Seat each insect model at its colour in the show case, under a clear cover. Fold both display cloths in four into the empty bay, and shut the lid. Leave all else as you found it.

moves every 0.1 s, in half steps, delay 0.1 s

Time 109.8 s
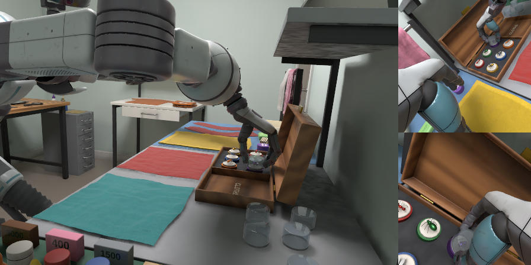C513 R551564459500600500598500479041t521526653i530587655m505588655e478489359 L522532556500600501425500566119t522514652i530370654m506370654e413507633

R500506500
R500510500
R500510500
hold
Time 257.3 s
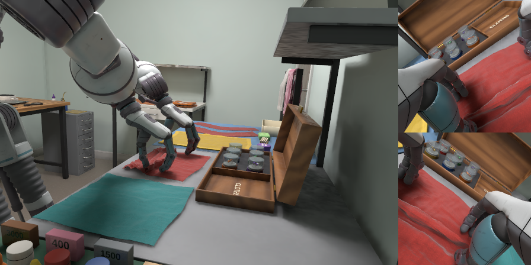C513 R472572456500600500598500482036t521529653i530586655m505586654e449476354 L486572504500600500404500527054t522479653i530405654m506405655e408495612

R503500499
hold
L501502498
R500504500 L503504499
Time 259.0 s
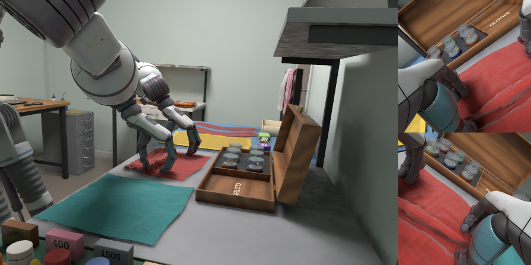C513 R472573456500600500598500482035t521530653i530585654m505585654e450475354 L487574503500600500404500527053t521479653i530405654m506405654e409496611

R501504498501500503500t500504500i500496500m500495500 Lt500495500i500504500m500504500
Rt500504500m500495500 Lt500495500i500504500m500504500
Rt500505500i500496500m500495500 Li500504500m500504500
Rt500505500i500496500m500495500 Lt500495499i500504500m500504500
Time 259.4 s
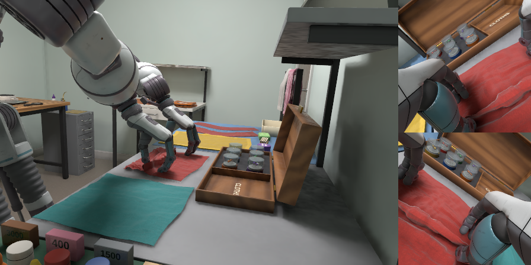C513 R473573456499600500598501482023t521536653i530581654m505578654e449475354 L487574503499600500404499527042t521474654i530411654m506411654e409496611

Rt500505500i500496500m500495500 Lt500494499i500504500m500504500
Rt500505500i500496500m500495500 Lt500495500i500504500m500504500
Rt500505500i500496500m500495500 Li500504500m500504500
Rt500505500i500496500m500495500 L499504502502500501500t500497500i500504500m500504500
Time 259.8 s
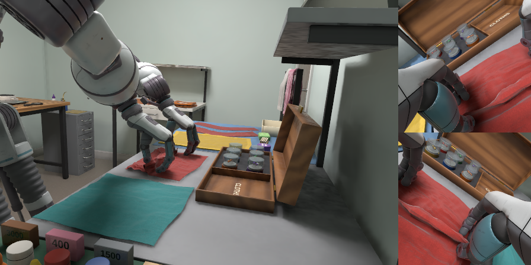C513 R473573456499600501598501482012t521541653i530576654m505572655e449475354 L487574503499600500404500527032t521468653i530415654m506416654e409496611

Rt500506500i500496500m500495500 Lt500496500i500504500m500504500
Rt500506500i500495500m500494500 Lt500496500i500504500m500504500
Rt500507499i500495500m500494500 Lt500496500i500504500m500504500
Rt500508499i500495500m500495500 L500504500t500495500i500504500m500504500
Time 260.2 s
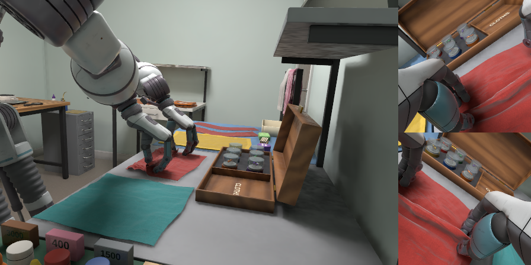C513 R472573456499600501598501482002t521545654i530571655m505565655e449475354 L487574503499600500404499527023t522464653i530420654m506421654e409496611

Rt500508499i500495500 Lt500495500i500504500m500504500
Rt500506499i500494500 Lt500495500i500505500m500504500
Rt500503499i500493499 Lt500494500i500505500m500504500
Rt500507498i500496499m501497499 Lt500494499i500505500m500504500
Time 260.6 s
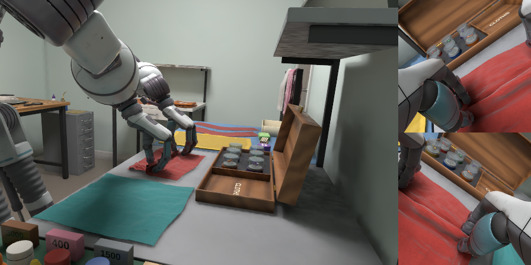C513 R473573456499600501598501482000t521548655i530567656m505562656e449475354 L487573503499600500404499527014t522460654i530425655m506427654e409496611

Rt501512497i500495498m501496498 Lt500493499i500505500m500504500
Rt501515496i500493497m501496498 Lt500494499i500505500m500504500
Lt500496500i500505500m500505500
Lt500496500i500506500m500505500
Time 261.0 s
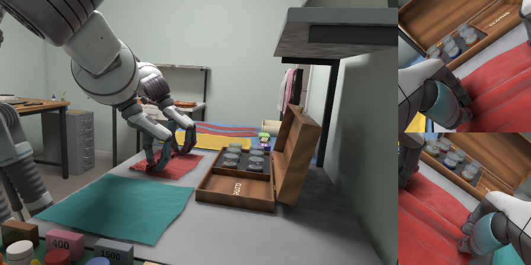C513 R473573456499600501598501482000t521548655i530566656m506562656e449475354 L487573503499600500404499527002t522454653i530431655m506432654e409496611

Lt500496500i500506499m500505500
Lt500495500i500506499m500505500
Lt500497499i500504499m500501500
Lt500493498i499507498m500502499
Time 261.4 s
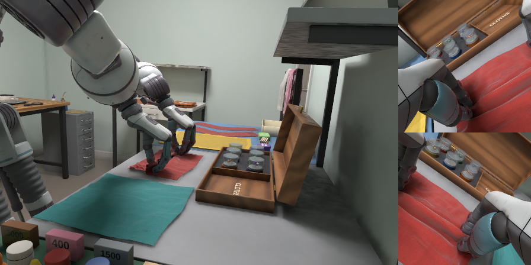C513 R473573456499600500598501482000t522549655i531567656m506562656e449475354 L487573503499600500404499527000t522453654i530434656m506437655e409496611

Lt501488496i499510496m500504498
Lt501487496
R500504500t501516494i499490496m500494497 Lt501484495i499512496m500505498
R500502500t501519493i499488495 L500502500t501482494i499514495
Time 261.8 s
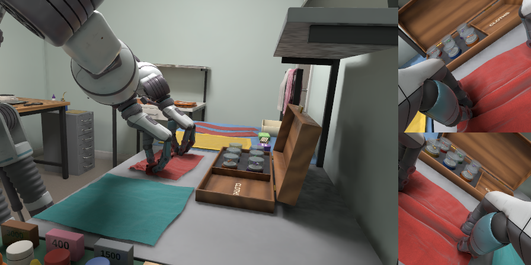C513 R473573456499600500598501482000t522549655i531567656m506562656e450475354 L487573503499600500404499527000t521453654i530435656m506438655e409496611

R502498501m500493496 L500498500
R501494503 L501492498
R501488503 L499488497e506490502
R499486502 L498484496t502482494
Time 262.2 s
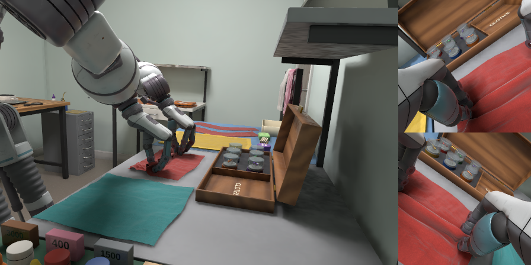C513 R473572456499600500598501482000t522549654i531566655m505562655e450475354 L487573503499600500404499527000t521452654i531436655m506439655e409495611

R501482503 L497484498
R499482502 L498482499
R499478502 L500480500
R500476500 L502474501m501504497
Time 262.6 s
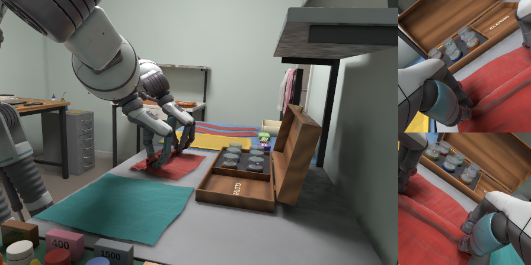C513 R473569457499600500598501482000t522549654i531566655m505561655e450474354 L487569503499600500404499527000t521452654i531436655m506439655e410494611

R500474500e507482497 L500474500
R501472498 L500472500
R500472500 L499474502m500505498
R500474500 L500472500
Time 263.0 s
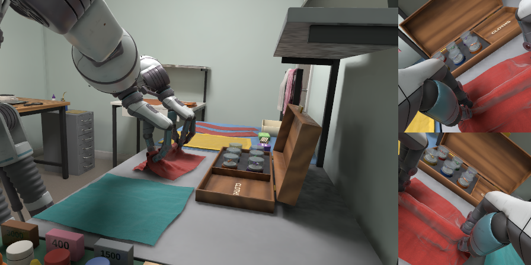C513 R473564457499600500598501482000t522549654i531566655m505561655e451470353 L487564503499600500404499527000t521452654i531436655m506438654e410492612

R500476500 L500476500
R500480500 L500482500
R500486500 L500488500
R500494500
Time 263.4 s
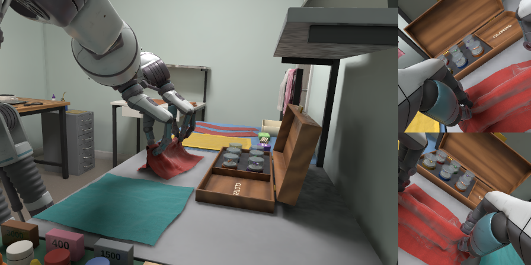C513 R473559457499600500598501482000t522549654i531566655m505561655e451468352 L487559503499600500404499527000t521452654i531436655m505439654e411490613

hold
L500500500
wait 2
R500498500 L500496500
R500492500e503490502 L500492500
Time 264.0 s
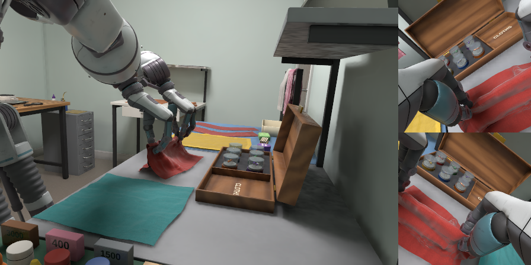C513 R473558457499600500598501482000t522549654i531566655m505561655e451468352 L487558503499600500404499527000t521452654i531436655m505439654e411490613

R500482500e504486501 L500482500
R500476500e506484499 L500476500
R500472500e504486498 L500472500
R500470500e502484497 L500470500
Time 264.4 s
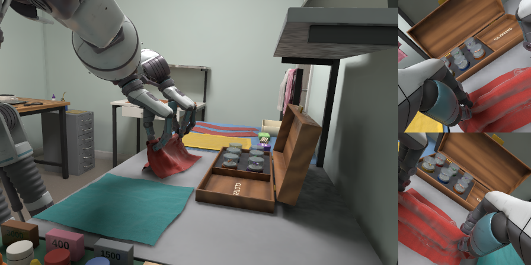C513 R473555457499600500598501482000t522549654i531566655m505561655e451466351 L487555503499600500404499527000t521452654i531436655m505439654e411489613

R500468500e501482498 L500468500
R500470500e501484498 L497470501
R500470500e504484498 L499472502
R500472500e504484498 L502472501
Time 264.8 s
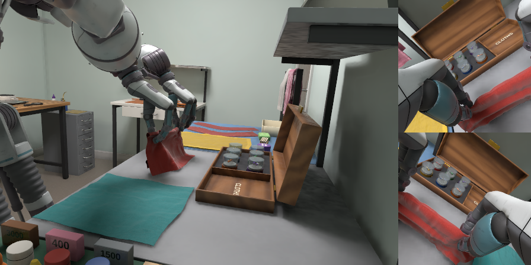C513 R473549457499600500598501482000t522549654i531566655m505561655e452462351 L487549503499600500404499527000t521452654i531436655m505439654e412486614

R500478500e503488499 L500476500
R502482501e500490500 L501482498
L500492500
R500496500
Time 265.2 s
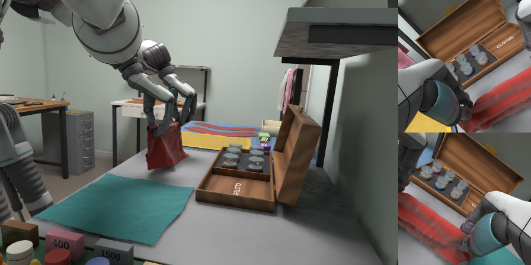C513 R473544457499600500598501482000t522549654i531566655m505561655e452460350 L487544503499600500404499527000t521452654i531436655m505439654e413485615

hold
hold
R500500500
hold
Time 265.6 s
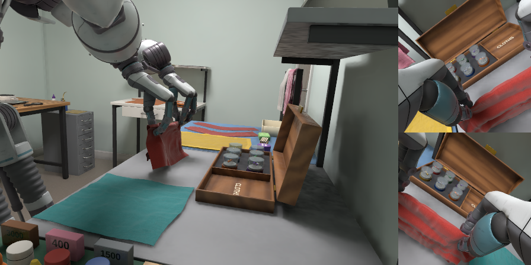C513 R473543457499600500598501482000t522549654i531566655m505561655e452460350 L487544503499600500404499527000t521452654i531436655m505439654e413484615

hold
hold
hold
hold
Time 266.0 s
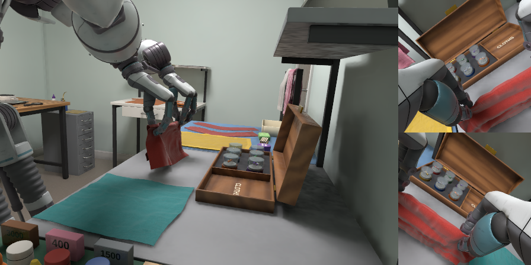C513 R473543457499600500598501482000t522549654i531566655m505561655e452460350 L487544503499600500404499527000t521452654i531436655m505439654e413484615

hold
hold
hold
hold
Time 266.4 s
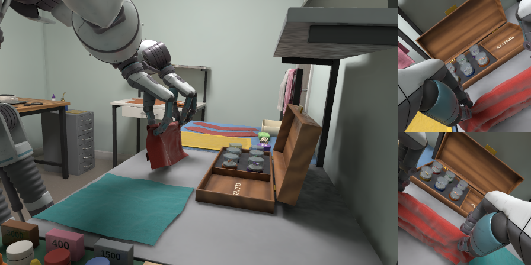C513 R473543457499600500598501482000t522549654i531566655m505561655e452460350 L487544503499600500404499527000t521452654i531436655m505439654e413484615

hold
R504500498 L503500499
R509500497 L506500499
R518502495 L509502497
R524504497499500497500 L512504496
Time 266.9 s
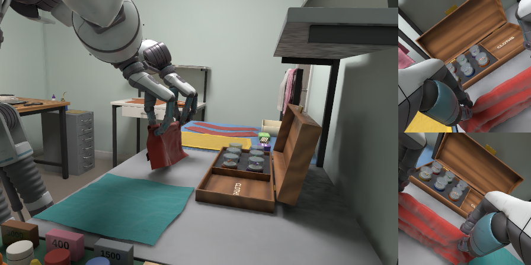C513 R474543457499600500598501482000t522549654i531566655m505561655e452459350 L488544503499600500404499527000t521452654i531436655m505439654e413484615

R528504494 L514504497499500497500
R528504494 L516504498
R523508494499500497500e501496498 L510510499499500497500
R512514496499500494500e502502504 L506514499498500496500e497502501
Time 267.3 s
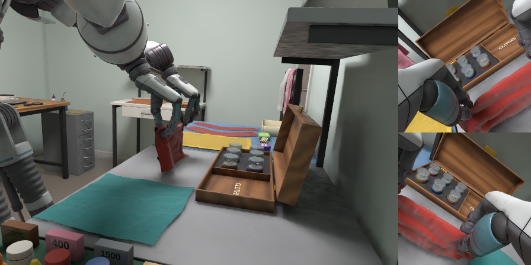C513 R479544455500600500598500482000t522549654i531566655m505561655e452459349 L490545502500600500404500527000t521452654i531436655m505439654e414485614

R497518501498500492500e502512508 L494520501497500493500e488502507
R488520504498500492500e501520510 L488520504497500491500
R479520506499500490500e501524513 L477522506497500491500
R474520507499500490500e503524514 L474518507497500491500
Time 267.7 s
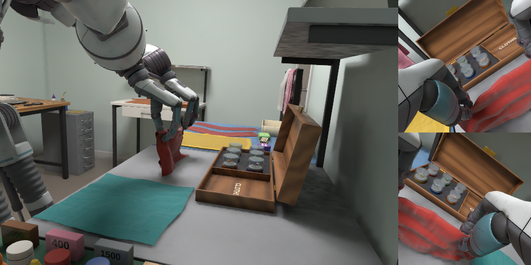C513 R479548455505600499598495482000t522549654i531566655m505561655e452461350 L489549502505600498404505527000t521452654i531436655m505439654e412486614

R472518506498500492500 L474516507498498492500
R474518507498500492500 L475518505498500492500
R475518505498500492500 L475520505498500492500
R472520506498500492500 L474520507498500492500
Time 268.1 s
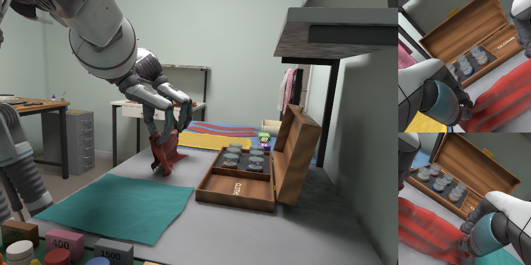C513 R474551457511599498598489482000t522549654i531566655m505561655e452466353 L485552503511599497404511527000t521452654i531436655m505439654e406487617

R475518505497500493500 L474518507497500493500
R474518507497500493500e504520519 L475518505497500493500
R475518505498500492500e504520519 L477518506497500493500
R475518505498500492500e502522518 L475520505498500492500
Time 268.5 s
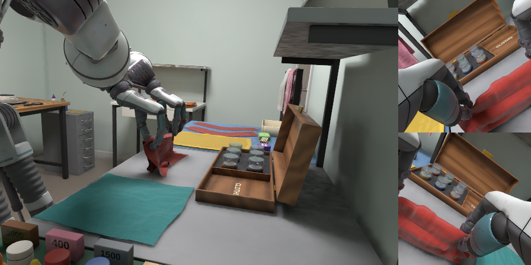C513 R469555458516599497597484482000t522549654i531566655m505561655e452471356 L480556504516599495405516527000t521452654i531436655m505439654e401488619

R477518506499500494500e501526517 L475520505498500492500
R477516506499500494500e501524517 L478516505497500493500
R483514503499500494500e500518514 L482512505498500496500
R489510502 L488508504499500497500
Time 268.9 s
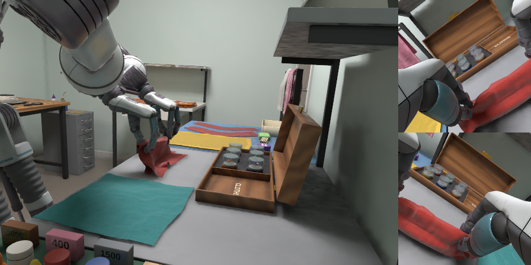C513 R465558459521598496596479482000t522549654i531566655m505561655e453475359 L475559505521598494406521526000t521452654i531436655m505439654e395489621

R494506501
hold
hold
L500500500
hold
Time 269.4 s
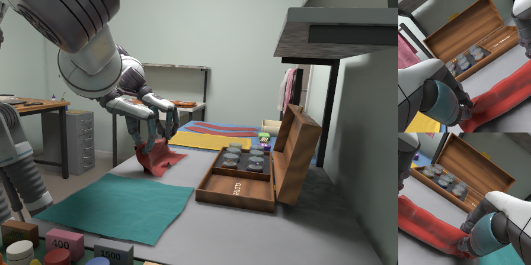C513 R464559459522598496596478482000t522549654i531566655m505561655e453477360 L474560506521598494406522526000t521452654i531436655m505439654e394490621

R499502502499500497500 L497502501499500497500
R493506503 L494506501
R486512503499500494500 L486512503499500494500
R481516504498500492500 L481518504498500492500
R477522506498500489500 L475522505496500488500
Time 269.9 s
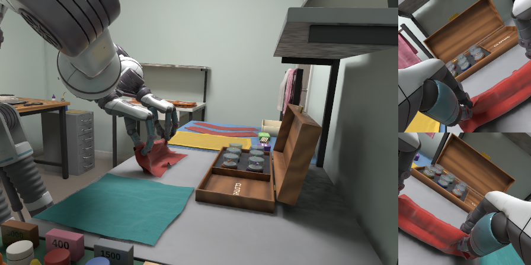C513 R463560459524597496595476482000t522549654i531566655m505561655e452479361 L473561506523597494407524526000t521452654i531436655m505439654e392490621

R474524507499500487500e500532529 L474524507496500488500
R474524507499500487500e501530532 L473524508496500488500
R475524505496500488500e492538523 L474524507495500489500
R478520505497500491500e480546513 L478522505497500491500
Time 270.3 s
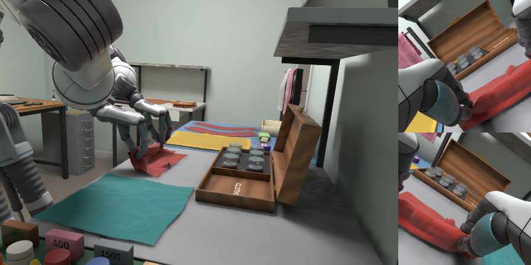C513 R458565460532595495593468483000t522549654i531566655m505561655e452485366 L468565507531595491409532526000t521452654i531436655m505439654e386492622

R483516503498500492500e476544503 L483516503498500492500
R489510502e482530498 L492510502
hold
L500502500
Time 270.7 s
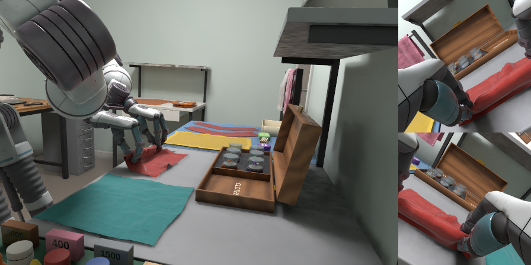C513 R454568461537593493591463483000t522549654i531566655m505561655e448493368 L465569508536593490411538525000t521452654i531436655m505439654e381493623

hold
hold
hold
R498500499501500503500i499489496m501495497 L497500501501500503500t502483494m501504498
R497500501500500507500t501508497i499498498m501503499 L497500501503500507500t501493497i499503499m500495500
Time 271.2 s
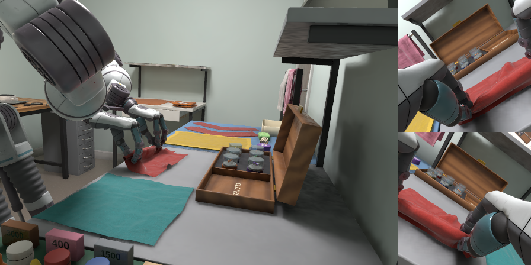C513 R454568461537593493591463483000t522549654i531566655m505561655e448493368 L465569508536593490411538525000t521452654i531436655m505439654e381493623

R497500501502500508500t500488499i499514500m501514500 L496500502503500509500t500511500i499485501m500482501
R496500502503500509500t500477499i499522500m501527501 L496500502502500511500t500524500i499472499m500468502
R494500501503500509500t500472500i500519500m500521500 L496500502503500509500t501525500i500474499m500476500
R494500501501500510500t500483500i500515500m500516500 L496500499502500508500i500484499m500487499
